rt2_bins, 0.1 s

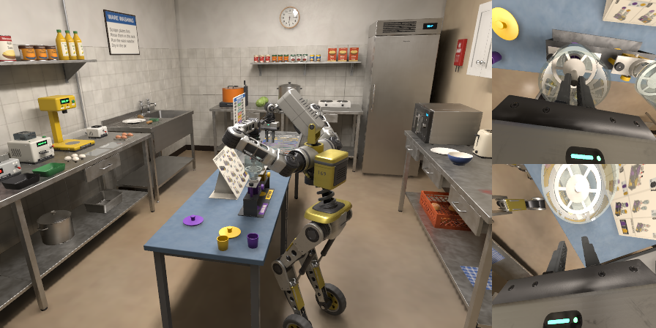R 440 -130 352, 0 0 -100, 96 27 0, 30. L 340 140 309, 0 0 -100, 39 -92 0, 13. Base. Camera -827 1453 875, 65 -69 -32, -73 -68 -2

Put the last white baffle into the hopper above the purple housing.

0 128 128 128 128 128 128 186 128 128 128 128 128 128 186 128 128 128
